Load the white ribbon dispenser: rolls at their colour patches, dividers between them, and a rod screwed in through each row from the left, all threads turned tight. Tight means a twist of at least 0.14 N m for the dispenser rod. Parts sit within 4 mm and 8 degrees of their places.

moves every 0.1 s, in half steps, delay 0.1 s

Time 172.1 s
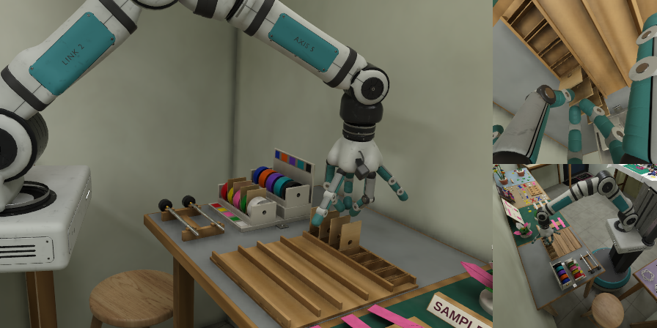C516 R555587475501599511449491586013t500486647i611464631m509511647r491512646l388464629e463485450

R500500496
Ri501500499
hold
hold
R498502498
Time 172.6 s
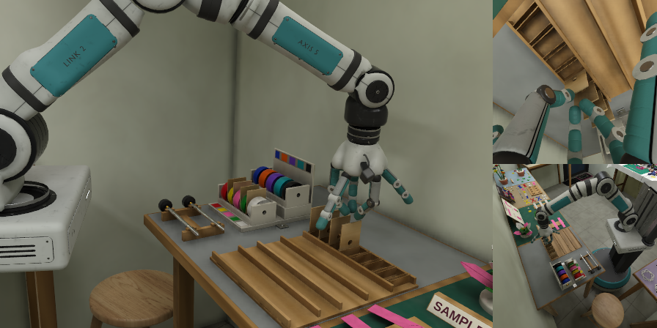C516 R557588474501599511449491586013t500486647i613463629m509511647r491512646l388464629e463485450

R498510498
R498518500
R498520500
R498518498
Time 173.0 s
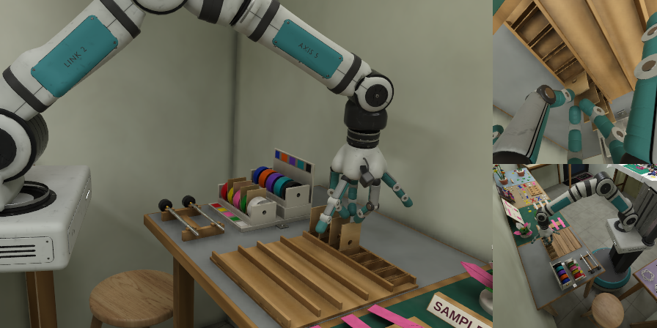C516 R557590474501599511449491586013t500486647i613463629m509511647r491512646l388464629e464486450

R498514498
hold
R498500498
hold
